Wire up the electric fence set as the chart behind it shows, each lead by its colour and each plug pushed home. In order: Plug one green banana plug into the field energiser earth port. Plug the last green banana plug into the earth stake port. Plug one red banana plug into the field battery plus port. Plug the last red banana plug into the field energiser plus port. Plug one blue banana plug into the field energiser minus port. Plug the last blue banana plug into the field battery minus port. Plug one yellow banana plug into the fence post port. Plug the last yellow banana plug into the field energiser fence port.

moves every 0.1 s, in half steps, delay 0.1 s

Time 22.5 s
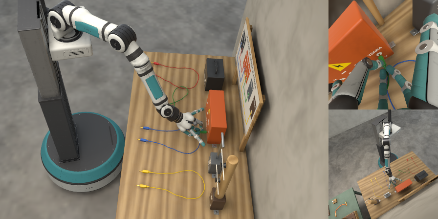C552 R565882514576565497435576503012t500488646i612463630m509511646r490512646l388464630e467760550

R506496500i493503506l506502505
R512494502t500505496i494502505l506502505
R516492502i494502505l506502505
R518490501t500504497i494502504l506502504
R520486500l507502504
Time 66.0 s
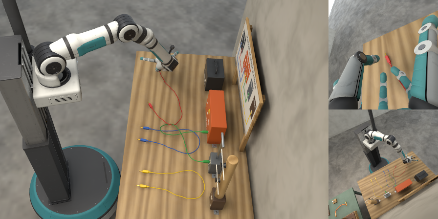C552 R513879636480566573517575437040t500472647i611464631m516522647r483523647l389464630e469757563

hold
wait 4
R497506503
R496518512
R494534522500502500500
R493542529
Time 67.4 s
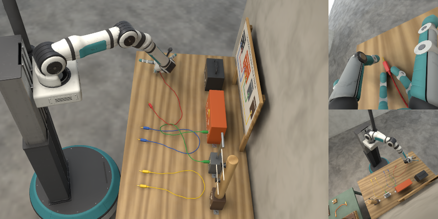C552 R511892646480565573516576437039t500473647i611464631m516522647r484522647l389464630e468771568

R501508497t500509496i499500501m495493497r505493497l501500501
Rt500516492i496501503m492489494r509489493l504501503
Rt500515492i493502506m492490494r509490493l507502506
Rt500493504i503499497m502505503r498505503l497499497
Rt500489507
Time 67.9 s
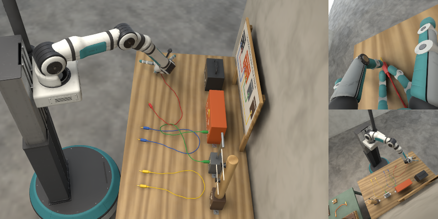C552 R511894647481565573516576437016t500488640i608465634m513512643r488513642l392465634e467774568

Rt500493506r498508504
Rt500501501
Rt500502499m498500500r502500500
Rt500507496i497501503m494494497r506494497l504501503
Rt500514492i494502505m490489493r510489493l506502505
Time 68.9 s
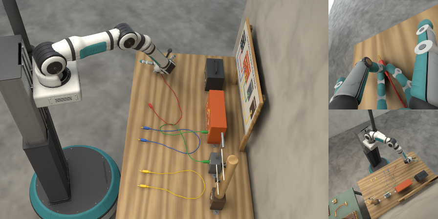C552 R511894647481565573516576437004t500497636i605466636m512506641r488506642l396466636e467774568

R497492499i494502504m489496495l506502504
R497484497l506502504
R498472496i495502503l507502504
R498462496l507502504
R499454498i497501502l505502503
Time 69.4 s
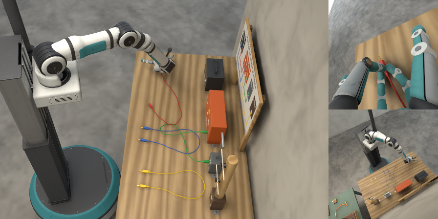C552 R511892647481565573516576437004t500497637i597468642m512506642r488506642l405469642e467771568

R497456499i497501501l504502502
R497466499500500500500
R499478498
R499488498i497501501
hold
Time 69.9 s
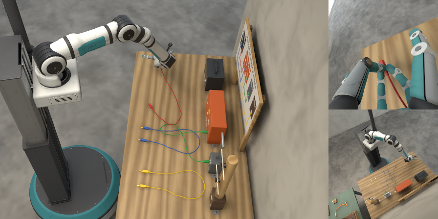C552 R511882647481565573516576437004t500497637i592470644m512506642r488506642l411471645e467762568

Rm489497495
hold
hold
R498486496498504501500
R500476496494508500500
R505466491488516503500
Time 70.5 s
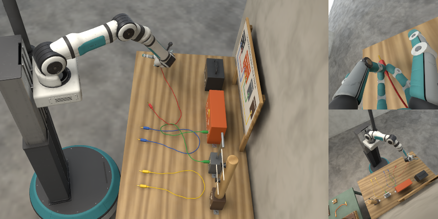C552 R511881647482566573515575435004t500497637i590471645m512506642r488506642l411471645e467760568

R509462485484524504500
R514464481483530505500
R517472478483532505500
R520478474483534505500
R522482474484534502500
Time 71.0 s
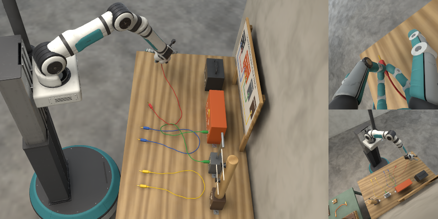C552 R515873642497576565494565424004t500497637i590471645m512506642r488506642l411471645e463746568

R522486474486534502500
R523490471486536502500
R524492470487538499500t500502499
R526494470488538498500
R526496470488538498500
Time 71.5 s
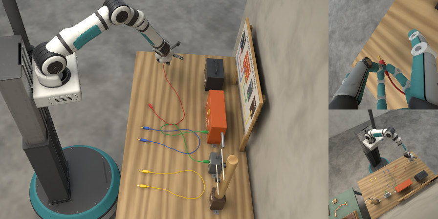C552 R523871635516584552466554423004t500497637i590471645m512506642r488506642l411471645e460738568

R526498470490538498500
R527500471491536495500
R529502471493538494500
R529504471495538493500
R528506469497538493500
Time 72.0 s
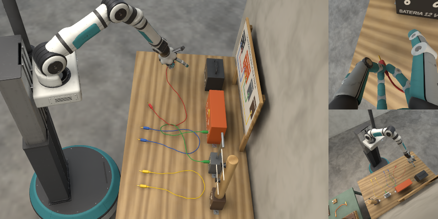C552 R532871627535586537442550436004t500497637i590471645m512506642r488506642l411471645e459736569

R531506470498538490500
R533506469498538490500
R534510468500536489500
R534512468501536487500
R538512471502536484500
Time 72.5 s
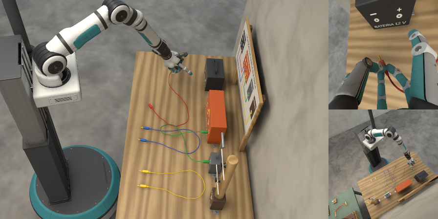C552 R542874619552583520428555458004t500497637i590471645m512506642r488506642l411471645e459739571

R539514473504536483500
R544516475506536482500
R546518476508534482500
R549522477508532482500
R551524481509528481500
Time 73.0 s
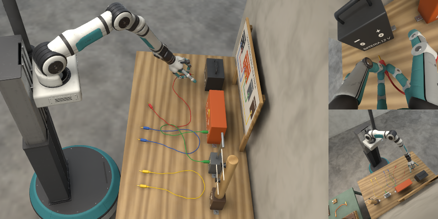C552 R555879612568573504428568486004t500497637i590471645m512506642r488506642l411471645e461750573

R546522485508522482500m488497495
R537516491507516486500
R522510495505508491500
R509504496502504495500
R503498497
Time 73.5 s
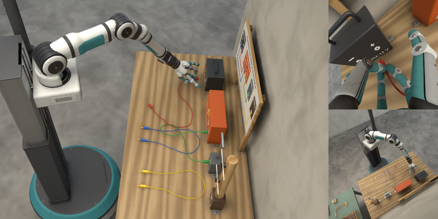C552 R565884610576565497435576502004t500497637i590471645m512506642r488506642l411471645e463764574

hold
Rr511497495
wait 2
R503498497
R507498497501500502500m488497494
R515496494502502506500
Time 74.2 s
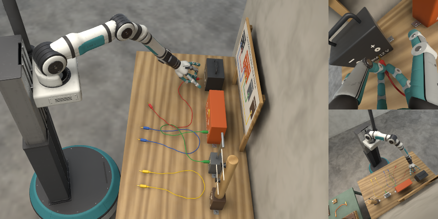C552 R566884609576564497436576502004t500497637i590471645m512506642r488506642l411471645e464765574

R518494492500502506500
R518494492500500504500
R517494495502500504500
R514496496
R511498495
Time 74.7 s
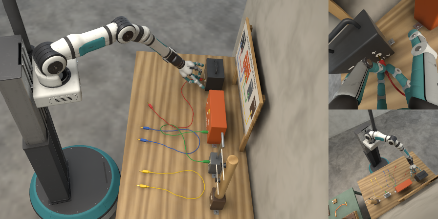C552 R571883609573568496432573503004t500497637i590471645m512506642r488506642l411471645e465767572

R509498496500498500500r512497495
R509496496
R509496496
hold
hold
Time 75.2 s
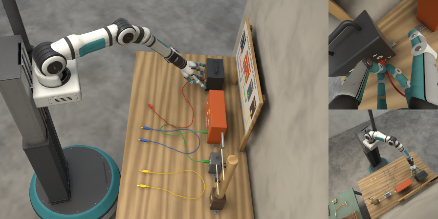C552 R573883608573568497432573502003t500498636i590471645m512507642r488506642l411471645e466769571

hold
Rr512496494
hold
Rt500499501r512497495
R498494496499500498500t500498501m489498495r511498495
R495492498500500496500m494497497r508498497
R490490498500500494500t500501500m497499499r503499499
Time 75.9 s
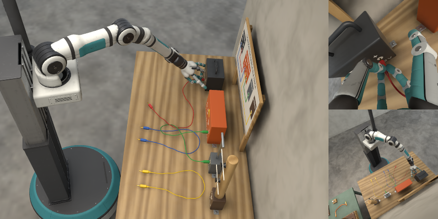C552 R574883608573568497432573502004t500497637i590471645m512506642r488506642l411471645e466769571

R486490497500500494500t500501499m500501500r500501500
R482492499500500496500r500501500
R482496499501500497500t500485510i523492484m499510504r502509504l476492484
R486498497t500487509i522493485m497507503r503506502l477492485
R490500498t500495504i514496491m495501500r505501499l486495491
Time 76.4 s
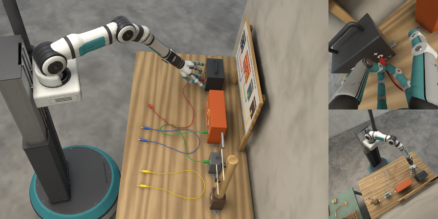C552 R571882608576565497435576502008t500494639i594469642m512509643r488509644l406470643e465766572

Rt500495502i506498495m499501501r500502501l493498494
R495498498t500496502i503499497l497499497
Rt500498502i504499497m501502502
Rt500503501m499498501r502499501
Rm498497501r503497501
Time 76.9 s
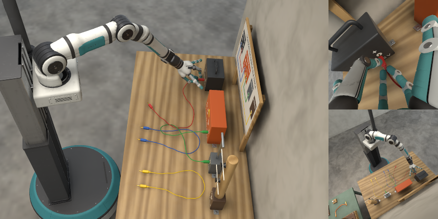C552 R570882608576565497435576502018t500483646i612464630m510514646r489514646l388464630e465765573

Rt500504500m497496500
Rt500501499i499500501m499499499r501499499
Rt500507496i498500502m495494496r504494496l503501502
R501498497t500512494i495501505m492491494r507491494l506502505
R505498496t500514492i493502506m491489492r509488492l506502505
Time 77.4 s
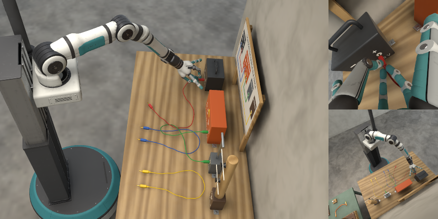C552 R570882608576565497435576502010t500489645i613464629m509511646r491511646l388464630e465765573

R509496496t500510494i493502506m491491493l506502505
R514494496t500505496i494502505m492493494r508493494l506502505
R518490497t500504498i494502505m493494495r507495495l506502504
R520486496t500502499i494502504m493495496r507495496l506502504
R522486495i496501503r507495496l506502504
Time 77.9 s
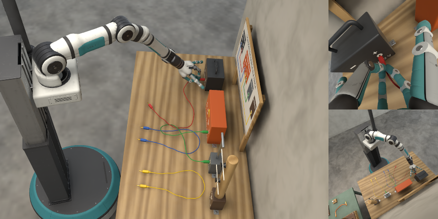C552 R571882609576565497435576502001t500497641i604466637m508507645r491507645l397467637e465767572

R524484496t500490505i511496490m499502501r502502501l490497492
R526482496i513496489m499501501r503501501
R524484494
R522488495500502496500i507498493m497495499l495498496
R517494495i504499496m497492498r503493498l497499498
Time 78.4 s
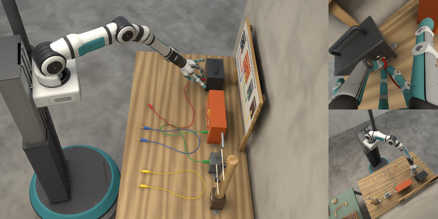C552 R573880609575566497434575502016t500489646i609465633m509516649r492515649l391465632e465767571

R511500495m496490496r503491497l498499498
R504506494i504499496m496488495r503490496
R500508496t500498501i504499496m497490495r502491496l499500499
R498506494t500496500m499494495r501496496
R498502494t500499500m498494495r502496496
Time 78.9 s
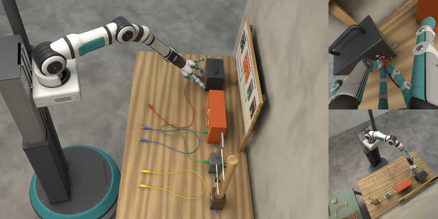C552 R573881609576565497435576502011t500487646i609465633m509511648r491511648l388464629e465767572

R498500494t500497500m500500497r501500497
R497498497t500496500m501503498r500503498
R497498497m502505500r500504499
Rm503506502r500505500
Rm502505503r500505501
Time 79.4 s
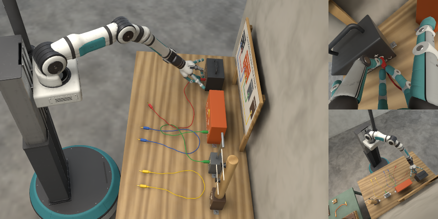C552 R573882608577564497436577503015t500482647i609465633m509511643r490511644l387464629e465767572

R497498497
Rt500497500m502504501r498506501
R490494498499498503500t500494500m504505501r495509502
R481488497497494503500t500491500m505507500r493511501
R468478496494490507500r495505501
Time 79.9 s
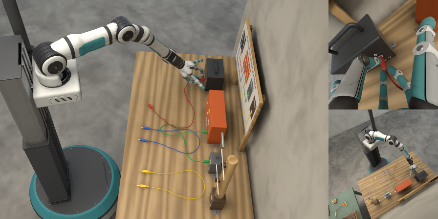C552 R571882608576565497435576502027t500478646i609465633m512517646r488518645l387464629e465766572

R453472496492486512500
R441468494489482515500t500499500
R436466487488476518500r500499500
R436468481486472519500r501499500
R438470476486470519500
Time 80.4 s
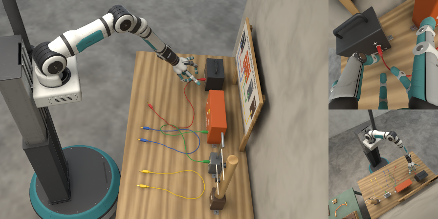C552 R559875607569573502428568485041t500472646i609465633m516522646r483523646l387464629e463749571

R441476473489468520500
R444478469491468519500
R449482465492468518500
R452484463492466518500
R455488460494464516500
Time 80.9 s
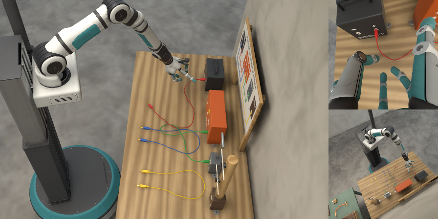C552 R543869601554584512427553457040t500472647i609465633m516522646r484523646l387464629e460732564

R455490460495464515500
R458494457497466514500
R460494456500466515500
R462498455502464514500
R464500454503464512500
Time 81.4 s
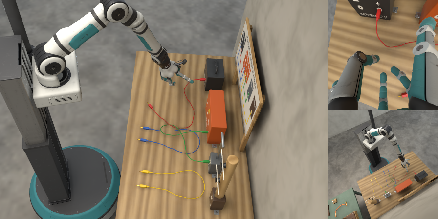C552 R532867591536591523439541432040t500472647i609465633m516522646r484523646l387464629e460724554

R466500455505464511500
R468500455505464511500
R470502454506464510500
R471504456508464510500
R473506455512464508500
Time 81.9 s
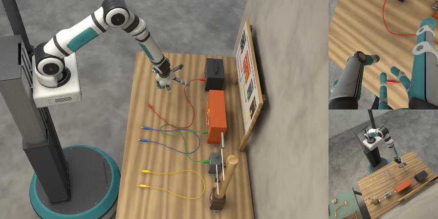C552 R523867580516592535461539416040t500472647i609465633m516522646r484523646l387464629e462722544

R473508457514464507500
R474510459513466505500
R476512458515466505500
R475514461517466504500
R476516462519468503500
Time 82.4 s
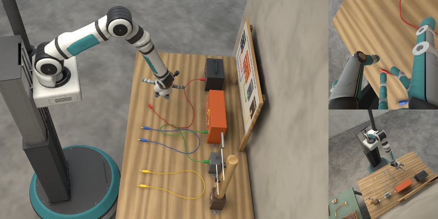C552 R516870569497587548488548413040t500472647i609465633m516522646r484523646l387464629e467726533

R477518466520468502500
R479520470522468500500
R480524474522470500500
R479528476522470500500
R480534482521470498500
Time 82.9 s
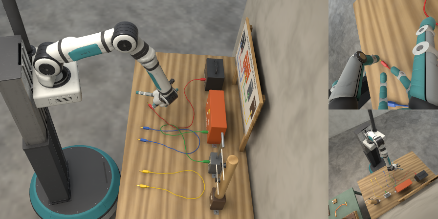C552 R509875561479577560513563424040t500472647i609465633m516522646r484523646l387464629e473738523

R479538491521472498500
R483536501516476498500
R487530505513480499500
R492520508508488499500
R495510504
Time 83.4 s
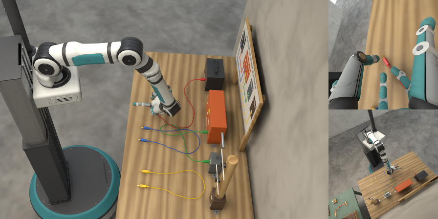C552 R505884559464566566530575441040t500472647i609465633m516522646r484523646l387464629e478753520

R498502501502498499500
hold
hold
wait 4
R498500501
hold
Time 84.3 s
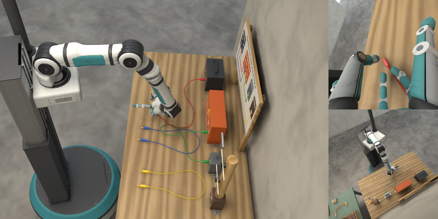C552 R504886560463565566532576443040t500472647i609465633m516522646r484523646l387464629e478756520

hold
hold
R495504504
R491510510500498500500
R487518516500496500500
R485522521500494500500t500501500r500499500
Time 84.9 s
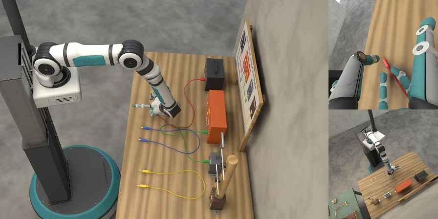C552 R504887561462565566532576443040t500472647i609465633m516522646r484523646l387464629e478757521

R485522521500494500500t500504499i503499497m499498499r501498499l501500501
R487522516499496498500t500501500m500499500r500499500l500499500
R493516505499498498500t500501500
R499510498t500506497i502499498m497495498r504495498l503501503
Rt500514493i499500500m492490495r508490495l506502505
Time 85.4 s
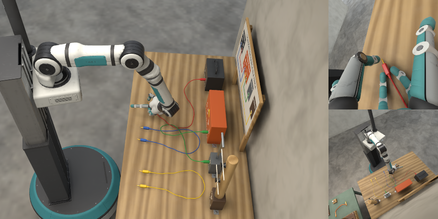C552 R501893565460566564535575445036t500474646i609465633m516521646r484521646l387463629e479762525

Rt500519490i496501503m489488492r512487492l506502505
Ri495502504r509490494l506502505
Rt500504499i495501503m494496497r507496497l506502505
Rt500501501i498501502m493497498r507497497l506502505
Rt500501500m492496497r508497496l506502504
